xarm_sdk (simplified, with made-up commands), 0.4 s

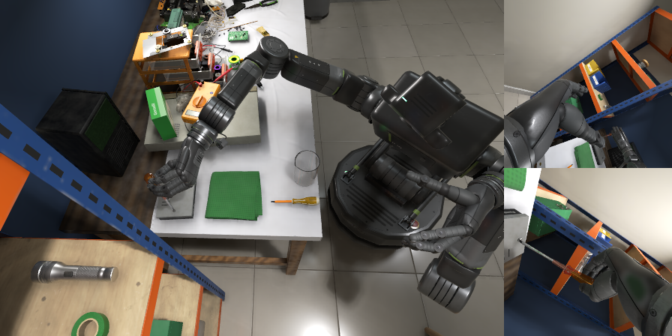R 838 -338 946, 89 -41 -18, 40 91 -10, 15, tips 15 30 124, 22 60 125, 4 60 124, -13 59 121, -28 57 110. L 529 99 1048, 57 -82 5, -82 -57 8, 96, tips 15 12 123, 21 -106 124, 4 -106 125, -13 -107 122, -28 -104 102. Camera 847 72 1530, -30 -42 -86, -74 67 -7
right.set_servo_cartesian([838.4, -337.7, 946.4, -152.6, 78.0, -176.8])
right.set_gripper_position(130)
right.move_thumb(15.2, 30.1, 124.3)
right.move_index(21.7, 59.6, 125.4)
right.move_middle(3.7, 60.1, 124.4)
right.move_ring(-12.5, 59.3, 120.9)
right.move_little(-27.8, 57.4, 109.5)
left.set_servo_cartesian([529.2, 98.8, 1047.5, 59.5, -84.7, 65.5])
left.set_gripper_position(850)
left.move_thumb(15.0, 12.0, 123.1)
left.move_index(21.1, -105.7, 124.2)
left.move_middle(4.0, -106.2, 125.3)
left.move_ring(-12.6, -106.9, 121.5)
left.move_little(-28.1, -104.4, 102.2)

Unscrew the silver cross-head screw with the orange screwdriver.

right.set_servo_cartesian([838.3, -341.6, 941.4, -153.3, 77.3, -158.3])
right.set_gripper_position(2)
right.move_thumb(18.9, 73.0, 102.4)
right.move_index(19.1, 31.0, 110.6)
right.move_middle(4.3, 52.0, 121.2)
right.move_ring(-11.9, 53.2, 118.7)
left.set_servo_cartesian([529.8, 98.5, 1047.8, 59.6, -84.8, 65.4])
